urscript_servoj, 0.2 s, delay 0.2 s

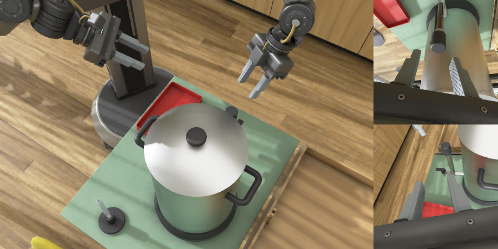R joints 90 42 -52 123 -70 -2 -57, 526 -99 426, 43 71 -55, 81 -58 -11, 35. L joints 111 17 -103 57 -72 39 -133, 665 124 345, 4 -47 -88, 100 -1 5, 46. Torso joints 730. Camera 1101 -245 1108, -46 21 -86, 44 90 -2
servoj([1.5733, 0.7273, -0.9079, 2.1481, -1.2271, -0.0420, -0.9927]) # right
rq_move(173) # right
servoj([1.9366, 0.2986, -1.7902, 0.9945, -1.2628, 0.6857, -2.3208]) # left
rq_move(149) # left
set_torso([0.730])

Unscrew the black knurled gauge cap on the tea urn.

servoj([1.7574, 0.5897, -1.1252, 2.1160, -1.2375, -0.2272, -0.8339]) # right
servoj([2.0462, -0.0156, -2.1467, 0.8555, -1.2289, 0.8019, -2.2215]) # left
